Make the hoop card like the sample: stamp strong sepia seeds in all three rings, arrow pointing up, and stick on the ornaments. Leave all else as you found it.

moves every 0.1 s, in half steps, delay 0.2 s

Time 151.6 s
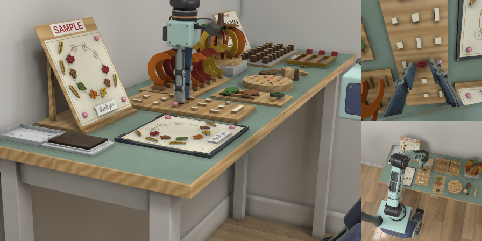C516 R505590617501600500471500404037e547459569

R500500500500500500500
hold
R500500500500500500494
R500500500500500500500
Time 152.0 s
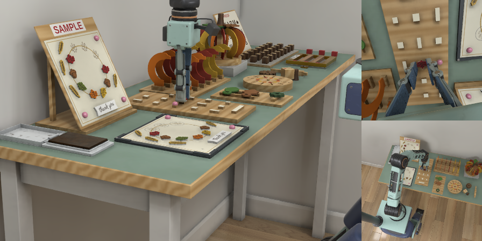C516 R505590617501600501472501404025e547459568

R501490494
R502474486
R505470464
R509478433
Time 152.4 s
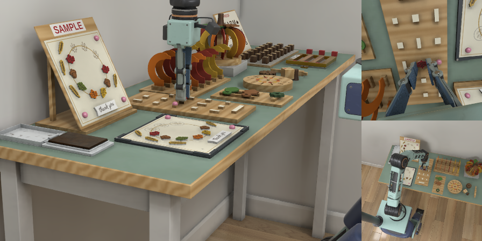C516 R505588616501600501472501404025e547458568

R511490410499502498500
R512496405
R513502409
R513506406
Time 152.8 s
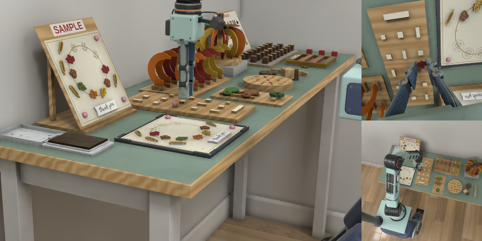C516 R508584601501600501471501404025e551451560

R513510409
R511512416500502500500
R508516435
R505520458
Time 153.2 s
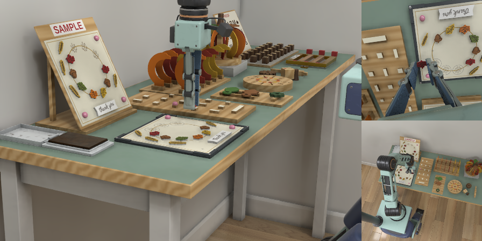C516 R511585582501600501471501404025e554446550

R503516478
hold
hold
R500500500
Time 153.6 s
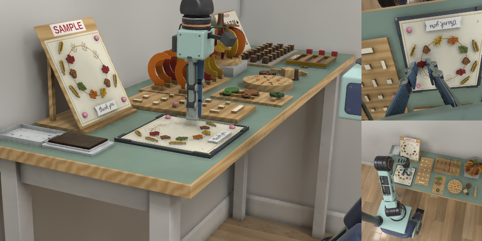C516 R512589574501600501470501405025e553446546

hold
R500506500
R501514502
R500518503
R500516500
